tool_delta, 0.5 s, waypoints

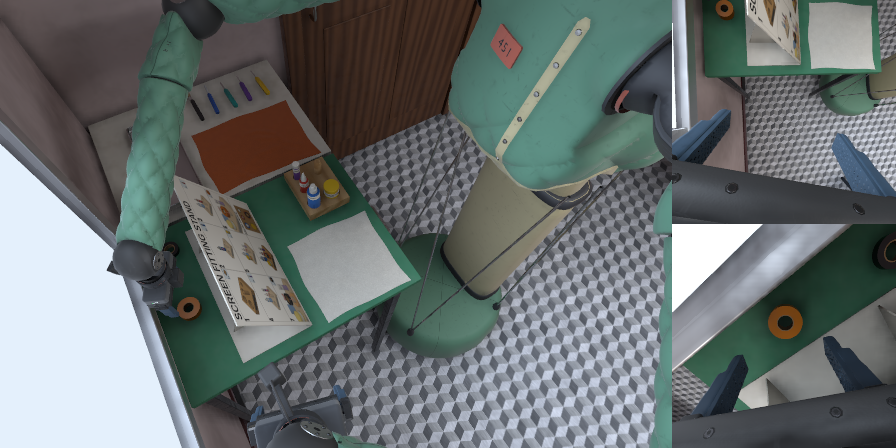R -378 949 337, 0 100 0, -9 0 100, 83. L -56 699 72, -10 91 39, 97 0 25, 110. Base. Camera 1880, 0 87 48, 100 0 0

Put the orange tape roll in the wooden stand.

R500500509500501500500 L500500500 B500500500
